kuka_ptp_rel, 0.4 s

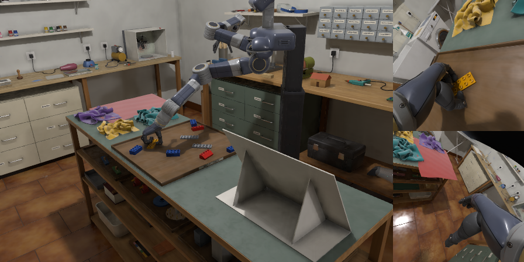R joints 16 112 76 101 -79 -116 -110, 303 -499 310, 0 0 -100, 100 0 0, 96, tips 15 -12 123, 21 106 124, 4 106 125, -13 107 122, -28 104 102. L joints -3 77 105 60 -47 -58 -80, 614 407 2, 0 0 -100, -100 5 0, 17, tips 17 -25 106, 17 -70 107, 6 -44 74, -10 -40 66, -21 -39 59. Torso joints 613. Base. Camera 171 1853 707, 14 -91 -39, -99 -13 -5

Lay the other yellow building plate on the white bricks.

R: PTP_REL {A1 -0.05, A2 0.00, A3 -0.03, A4 0.02, A5 -0.01, A6 0.01, A7 0.03}
L: PTP_REL {A1 0.04, A2 -0.01, A3 0.00, A4 -0.07, A5 -0.02, A6 0.01, A7 0.03}
L: GRIP(0.7)
L: SET_thumb({thumb_x -0.2, thumb_y -3.7, thumb_z -1.7})
L: SET_index({index_x 0.7, index_y 5.4, index_z -1.6})
L: SET_middle({middle_x 0.0, middle_y -0.7, middle_z -2.6})
L: SET_ring({ring_x 0.1, ring_y 0.4, ring_z -2.9})
L: SET_little({little_x 0.4, little_y 0.0, little_z -2.9})
